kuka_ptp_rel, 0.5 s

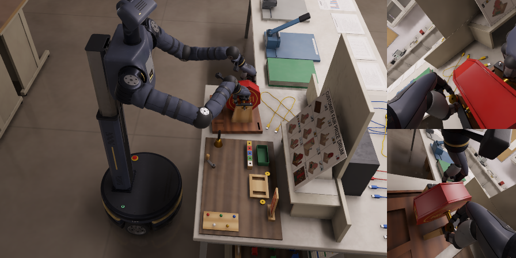R joints 73 11 -88 81 54 -53 32, 568 100 176, 0 -1 -100, 71 71 0, 9, tips 13 30 124, 15 63 125, 6 43 67, -10 40 60, -21 39 54. L joints 34 30 -26 95 25 -80 27, 617 254 177, -1 1 -100, -100 -4 1, 9, tips 16 -29 124, 15 -63 125, 6 -43 68, -10 -40 60, -21 -40 55. Torso joints 757. Base. Camera 425 -1412 1535, -4 69 -73, 100 8 2

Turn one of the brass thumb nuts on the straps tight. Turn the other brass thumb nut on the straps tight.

R: PTP_REL {A1 -2.70, A2 -11.62, A3 1.46, A4 -4.34, A5 -19.55, A6 -32.11, A7 51.20}
R: GRIP(0.0)
R: SET_middle({middle_x 0.1, middle_y 0.1, middle_z -2.8})
R: SET_ring({ring_x 0.1, ring_y 1.0, ring_z -1.5})
R: SET_little({little_x -0.4, little_y 1.3, little_z -2.6})
L: PTP_REL {A1 8.63, A2 4.40, A3 -2.75, A4 -17.24, A5 40.52, A6 3.40, A7 -60.72}
L: GRIP(0.0)
L: SET_middle({middle_x 0.1, middle_y -0.1, middle_z -2.8})
L: SET_ring({ring_x 0.1, ring_y -0.9, ring_z -1.3})
L: SET_little({little_x -0.3, little_y -1.0, little_z -2.7})
